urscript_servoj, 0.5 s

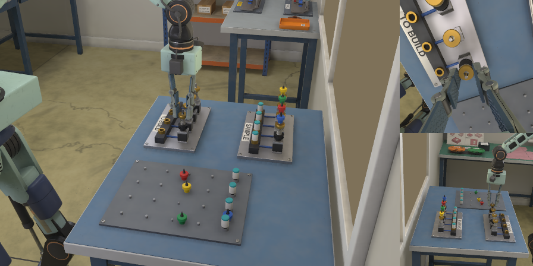R joints -53 42 -30 97 27 48 100, 475 273 98, 0 0 -100, 100 2 0, 25. Torso joints 397. Base. Camera 863 -750 673, -27 82 -51, 95 31 0
servoj([-0.9300, 0.7330, -0.5266, 1.6885, 0.4669, 0.8451, 1.7490])
rq_move(208)
set_torso([0.397])
set_base([0.000, 0.000, 0.0000])

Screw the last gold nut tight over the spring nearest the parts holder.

servoj([-1.0894, 0.8130, -0.7646, 1.6941, 0.6848, 0.9170, 2.6976])
rq_move(225)
set_base([0.000, 0.000, -0.0001])
